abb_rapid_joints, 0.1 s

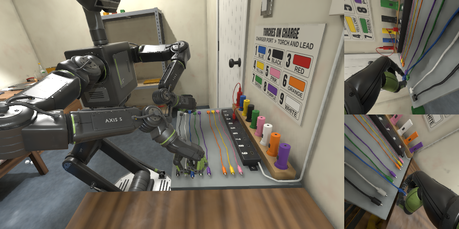R joints 44 85 -67 126 32 -56 50, 408 -381 834, 4 -26 -97, 99 10 2, 1, tips 18 35 106, 18 57 108, 6 44 66, -10 42 59, -22 41 53. L joints 91 -8 -120 103 62 -115 102, 383 46 847, 0 70 -71, -100 -6 -6, 4, tips 13 -33 125, 16 -60 126, 7 -44 66, -10 -42 58, -22 -41 53. Torso joints 383. Base. Camera 440 -769 1241, -17 88 -44, 99 13 -11
T_ROB_R: MoveAbsJ [44.4,84.5,-67.5,126.5,32.3,-56.5,50.5], vmax, fine, tool0;
T_ROB_R: g_MoveTo 1.0;
T_ROB_R: Set_thumb [17.6,34.8,106.0];
T_ROB_R: Set_index [18.4,57.4,108.0];
T_ROB_R: Set_middle [6.5,44.2,65.9];
T_ROB_R: Set_ring [-10.4,41.6,58.6];
T_ROB_R: Set_little [-21.8,40.7,53.1];
T_ROB_L: MoveAbsJ [90.7,-7.6,-119.5,102.8,61.7,-115.0,102.0], vmax, fine, tool0;
T_ROB_L: g_MoveTo 4.1;
T_ROB_L: Set_thumb [13.1,-33.0,124.6];
T_ROB_L: Set_index [15.7,-60.5,126.4];
T_ROB_L: Set_middle [6.9,-43.7,65.9];
T_ROB_L: Set_ring [-10.1,-42.0,58.5];
T_ROB_L: Set_little [-21.8,-40.6,53.0];
Set_torso [382.6];
Set_base [0.0,0.0,0.0];

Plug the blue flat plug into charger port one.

T_ROB_R: MoveAbsJ [45.3,85.8,-67.2,128.2,32.7,-56.5,52.2], vmax, fine, tool0;
T_ROB_R: g_MoveTo 0.3;
T_ROB_R: Set_thumb [17.8,37.5,104.8];
T_ROB_R: Set_index [18.6,54.3,106.7];
T_ROB_R: Set_middle [6.5,44.8,65.3];
T_ROB_R: Set_ring [-10.6,41.6,57.9];
T_ROB_R: Set_little [-21.4,40.6,53.1];
T_ROB_L: MoveAbsJ [92.1,-8.0,-118.4,103.6,63.4,-115.8,102.2], vmax, fine, tool0;
T_ROB_L: g_MoveTo 0.0;
T_ROB_L: Set_thumb [14.1,-43.5,121.6];
T_ROB_L: Set_index [16.7,-50.5,123.4];
T_ROB_L: Set_middle [6.8,-44.3,65.3];
T_ROB_L: Set_ring [-10.6,-42.6,57.6];
T_ROB_L: Set_little [-21.5,-40.6,53.0];
Set_torso [380.5];
